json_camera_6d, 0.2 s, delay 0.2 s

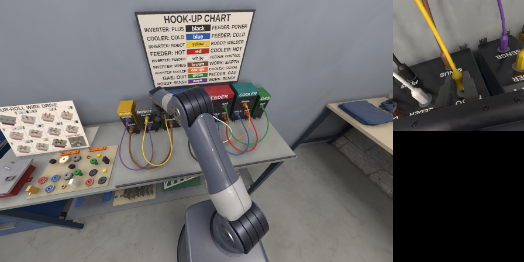R -199 -92 838, -7 35 93, -99 12 -12, 18. Base. Head -8 48. Camera 718, 0 -67 -74
{"arm": {"position": [-0.199, -0.092, 0.838], "rotation": [0.157, 0.928, -0.338, -0.985, 0.124, -0.117], "gripper": 0.018}, "base": [0.000, 0.000, 0.000], "head": [-0.140, 0.837]}

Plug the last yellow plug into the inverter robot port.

{"arm": {"position": [-0.202, -0.105, 0.849], "rotation": [0.156, 0.929, -0.336, -0.986, 0.123, -0.117], "gripper": 0.000}, "base": [0.000, 0.000, 0.000], "head": [-0.140, 0.837]}
